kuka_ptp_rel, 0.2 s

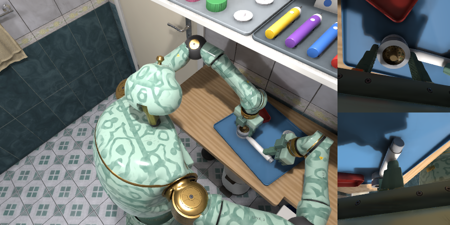R joints 94 47 -80 91 -95 105 -115, 496 -171 43, -33 48 -81, -82 -58 -1, 0. L joints 128 0 -117 88 140 -79 108, 483 -40 47, 0 0 -100, 17 -99 0, 61. Torso joints 220. Base. Camera 48 -398 931, 17 56 -81, 89 -44 -11

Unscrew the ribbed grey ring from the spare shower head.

R: PTP_REL {A1 -0.02, A2 0.02, A3 0.00, A4 -0.03, A5 0.01, A6 0.00, A7 -0.06}
L: PTP_REL {A1 0.01, A2 -0.08, A3 -0.05, A4 -0.11, A5 0.12, A6 -0.04, A7 0.26}
L: GRIP(71.9)
